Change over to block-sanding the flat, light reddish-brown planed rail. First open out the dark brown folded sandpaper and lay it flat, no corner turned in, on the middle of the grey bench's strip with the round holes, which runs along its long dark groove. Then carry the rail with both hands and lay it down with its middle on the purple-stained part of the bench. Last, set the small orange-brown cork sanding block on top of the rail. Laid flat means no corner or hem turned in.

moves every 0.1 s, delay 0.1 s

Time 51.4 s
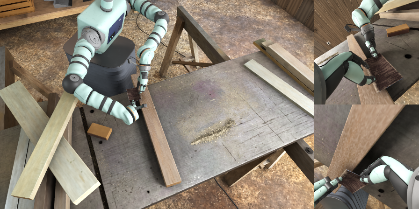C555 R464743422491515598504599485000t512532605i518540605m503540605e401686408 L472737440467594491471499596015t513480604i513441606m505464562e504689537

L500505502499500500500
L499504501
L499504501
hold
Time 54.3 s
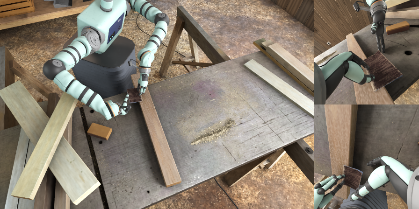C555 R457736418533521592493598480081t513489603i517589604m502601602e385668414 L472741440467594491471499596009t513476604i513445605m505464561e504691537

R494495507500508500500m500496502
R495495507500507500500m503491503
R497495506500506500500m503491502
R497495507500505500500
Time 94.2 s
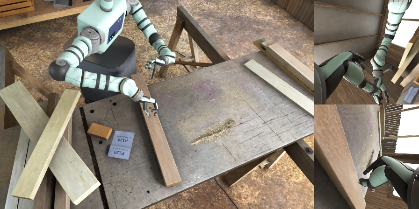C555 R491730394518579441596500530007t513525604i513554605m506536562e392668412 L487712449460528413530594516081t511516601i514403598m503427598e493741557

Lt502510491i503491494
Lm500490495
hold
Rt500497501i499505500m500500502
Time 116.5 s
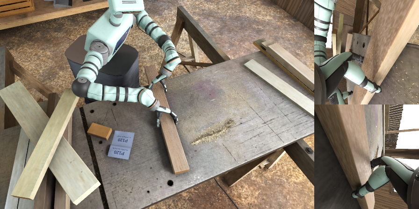C555 R509746390514579440597500522078t513496604i518588604m503584605e410690407 L499746444511588454597500522078t513503604i518408603m503416605e509727535

Rt500504500i500500499m500501500 Lt500498500i500504501m500501500
Rt500505500 Lt500489501i500510503m500505500
Lt501478500i499517505m500510500
Rt500504500i500494502m500498500 Lt502469498i499520504m500512500
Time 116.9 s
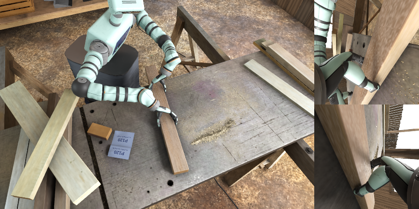C555 R509746390514579440597500522075t513501604i517592603m503584605e410690407 L499746444511588454597500522072t513499604i518411604m503417605e509727535

Rt500516500i500486504m500493500 Lt502468497
Rt501528498i500479505m500489500 Lt502468496m500512499
Rt501533496i500479504m500490500
Rt501534496m500492500
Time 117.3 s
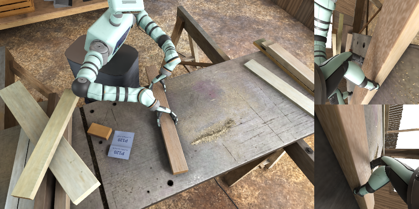C555 R509746390514579440598500522071t513501604i517587605m503580605e410690407 L499746444511588454597499522068t512497605i517415605m503418605e509727535

Rt501535496i501483503m500494500
Rt501534496
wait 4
R499496500 L500495501
R499492500 L500491501
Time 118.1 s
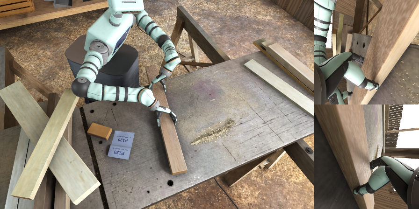C555 R509746390513579440598500522071t513500605i517587605m503580605e410690407 L499745444511588455598499522068t512497605i517415605m503418605e509727535

R499488501 L499487501
R498485503 L498485503
R498487503t498534496i500485503 L498489504
R499491503 L499494503
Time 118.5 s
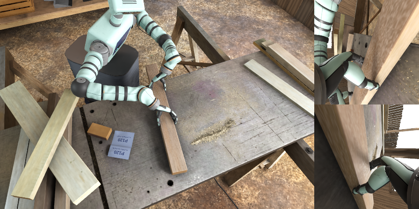C555 R509742389513579440598500522070t515500605i518586605m504580605e409690408 L499742443511588455598499522068t512497605i518415606m504418605e509725534

L499496502
L499496502
R499496503 L500496503t503469496i500515502
R504494506499498500500 L503495506499499500500
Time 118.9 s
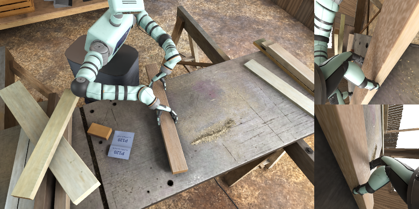C555 R509742389513579440598500522070t515500605i518587605m504580605e409689408 L499741443511588455598499522068t512497605i518415606m504418605e509724534

R510493509 L507494509499498500500
R517492513500497499500e520499500 L512493512500497500500
R523491517500495499500 L516492515500496500500
R528492521500494500500 L520493519500495500500
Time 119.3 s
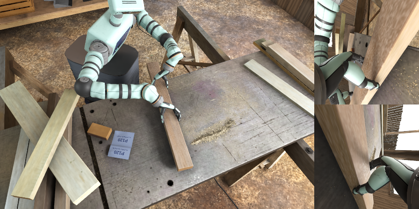C555 R517740394516579440597500526070t514500605i518586605m504580605e416689408 L505739448513588455596499526067t513497605i518417606m504418605e513725538

R532495523500494500500 L522495521500494501500
R533495524500494499500 L523496521500494501500i499513503m499514500
R533496524500494499500 L524496521500494500500
R533496524499493500500 L524497521500494500500
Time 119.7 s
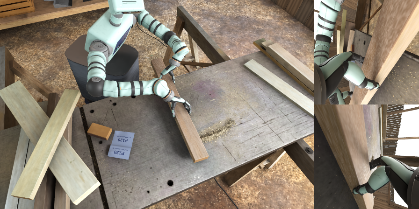C555 R532739404520579442594500533070t514500605i518587605m504580605e430690409 L515739456517588456594499535069t513497605i518414605m504418606e519727546

R533496525499493500500 L524497521500494500500
R533496525500494499500t497534496i500486503m500493500e537503512 L523497521500494500500
R534496524500494499500 L523496520500494500500
R533496524500493499500 L524497520500494500500
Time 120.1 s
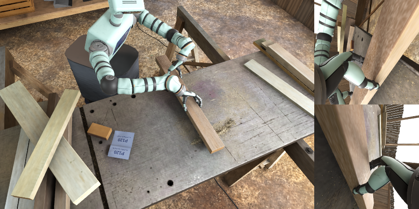C555 R546739412524579444591500540070t514500605i518587605m504580605e441691412 L525739463520588457591500541069t512497605i518414605m503418606e522728553

R532496524500493499500 L524497520500494500500
R533496525500493499500 L524496520500494499500
R533496525499493499500 L524496520500494499500
R532496525499494500500 L523497520499494500500
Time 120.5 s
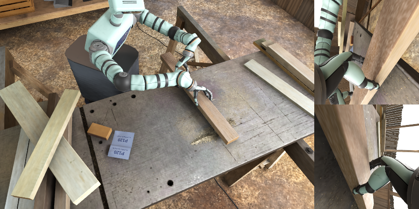C555 R562739423530579446587500549070t514500605i518587605m504580606e455694419 L537739471523588460587499549069t512497605i518414605m503418606e526728560

R532496524500494500500 L523497519499494500500
R531496524500493499500 L523497519500494500500
R528498522500494499500 L521498517500494500500
R521503517500495499500 L516503514500496499500
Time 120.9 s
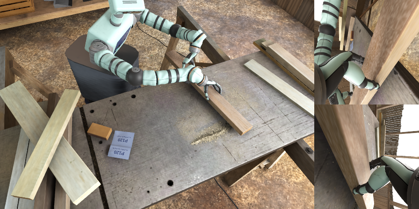C555 R579740434534579449583500556070t514500605i518586605m504580606e472698433 L549739480527588461582500557069t512498605i518414605m503419606e529729567

R513508512t496534496i500487503 L510508510500497499500t504469496i499514503
R505509507499498499500 L504509505
R500507503 L500507503
R497505501t497535495 L498505502
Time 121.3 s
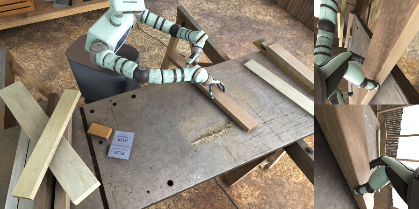C555 R584745437536579450581500558070t514501605i518586605m504580606e476702439 L553744482528588462581500559069t513498605i517414605m503419606e528731570

R496503501 L498503501
R496502500500499500500t498534496i500488503
hold
hold
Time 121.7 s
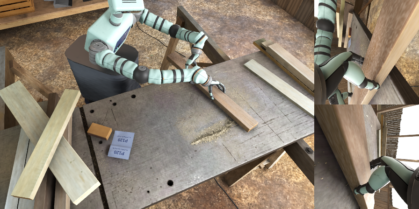C555 R583745437536579450581500559070t512502605i518587605m503581605e477703439 L552745482528588462581500559069t513497605i517414605m503419606e528732569

hold
Rt499517500i500493502m500495500 Lt502484500i500507502m500507500
Rt501500500i500499500m500499500 Lt500501500i500501500m500501500
R497500500t500499500i500501500m500501500 L500499502i500499500m500499500
Rt500499500i501501500m500502500 L500498501t500501500i500499500m500498500
R497499499t500499500i501502499m500503500 Lt501500500i500498499m500497500
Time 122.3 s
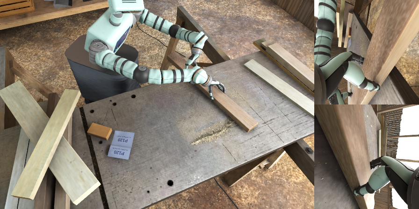C555 R584745437536579450581500559074t512499604i517589604m503582605e477704439 L552746483528588462581500559073t512500605i516412605m503417606e528732570

R497499500t500499500i501502499m500503500 Lt501502500i500498499m500497500
Rt500490499i501510494m500508499 Lt501511498i501489494m500492498
Rt500486496i500513491m500512496 Lt500515496i501489493m501490496
Ri500509494m500508497 Li501493495m501492497
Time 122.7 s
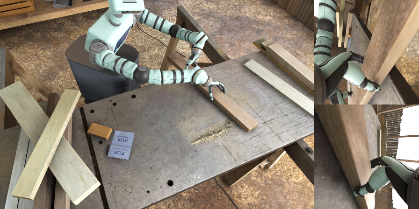C555 R583746437536579450581500559081t512496604i518592603m503586605e476704439 L552746482528588462581500559080t513503604i517408603m502413605e528732569

Ri500502498 Li501499500
Ri500497502 Li500502502m500499500
Ri500496503 Li500504503
Ri500495503 L498498501i500504502
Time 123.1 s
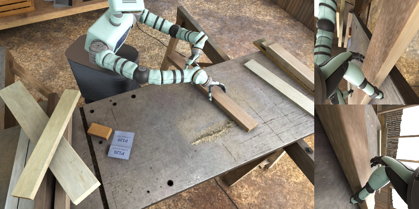C555 R583746437536579450581500559081t512485601i518600597m503594602e476704439 L552745482528588462581499559081t513515601i518402599m503406602e528732569

Ri500495503
hold
hold
R498486501e503494505 L499488500
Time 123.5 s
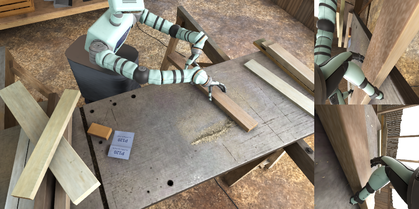C555 R583746437536579450581500559081t512484600i518594601m503594602e476704439 L552745482528588462581499559081t512516601i518405601m503406603e528732570

R496472500 L499476501
R490460498502501500500 L498468503
R482457493506503500500 L499466506
R468468486510505501500 L501470514
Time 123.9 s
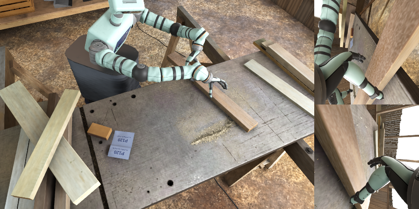C555 R581733436536580452581499558081t512484600i518594601m503594602e473695435 L552735483528588462581500559081t512516601i518406601m503406603e530725569

R457482480514507502500 L503476523
R452489477517508502500 L505482530
R450491476517509502500e458493469 L505488533
R450491476517509503500 L505491535
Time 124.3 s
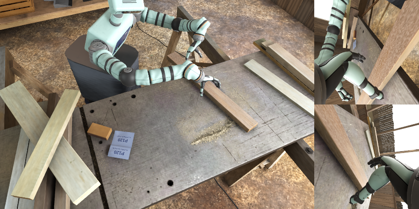C555 R565726428531588464586490550081t512484600i518594601m503594602e459692423 L554727492529588462581499559081t512516601i518406601m503406603e532722576

R450491476517508503500 L505491536
R451493477516508503500 L506492534
R451494477516510503500 L506493533
R450495477514511503500 L504493527
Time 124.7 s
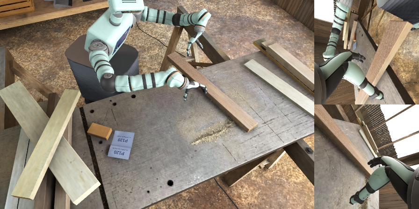C555 R544723418524596483592482534081t512484600i518594601m503594602e438689412 L556723507529588462581499559081t512516601i518406601m503406603e533721588

R449496477511511504500 L503494520
R450498478509513505500 L501496511
R450500479507515506500
R450503480504515507500 L500499501
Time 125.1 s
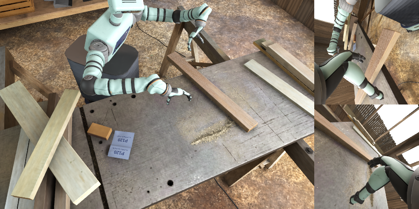C555 R522722409518598497597482514081t512484600i518594601m503594602e418688408 L558721516528588462581500559081t512516601i518406601m503406603e533720595

R451504481502516508500
R451505482501517508500
R452505483500517508500
R453505483499517509500
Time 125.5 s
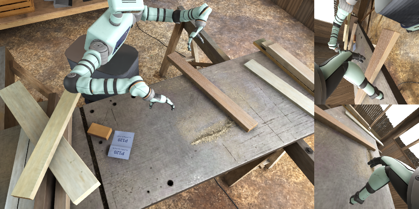C555 R500724400508600498599492489081t512484600i518594601m503594602e399685410 L558721516528588462581500559081t512516601i518406601m503406603e533720595

R453505483499517509500
R456505484499517508500e478501508
R459504486499518508500e482503507
R464502489498518508500
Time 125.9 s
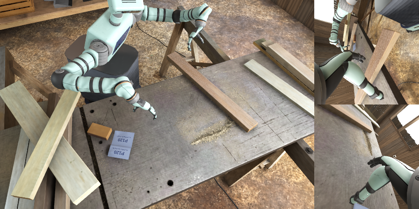C555 R479727392495600496593503464081t512484600i518594601m503594602e386684414 L558721516528588462581499559081t512516601i518406601m503406603e533720595

R468501491497517507500
R471501493498517507500
R473500494498518507500
R476500495497518506500
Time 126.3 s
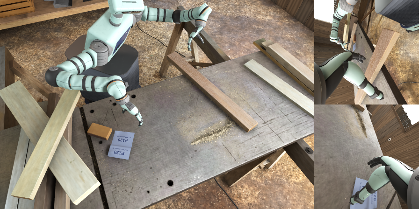C555 R463729388482598497577512438081t512484600i518594601m503594602e378684419 L558721516528588462581499559081t512516601i518406601m503406603e533720595

R478499496497517506500
R479499497497517506500
R480498497497517506500
R480498497497517506500
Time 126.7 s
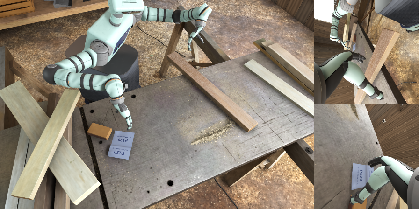C555 R453729385473596499556515419081t512484600i518594601m503594602e377682420 L558721516528588462581499559081t512516601i518406601m503406603e533720595

R480499498497518505500e504500497
R480499498497518505500
R480499497497517506500
R481499497496517506500
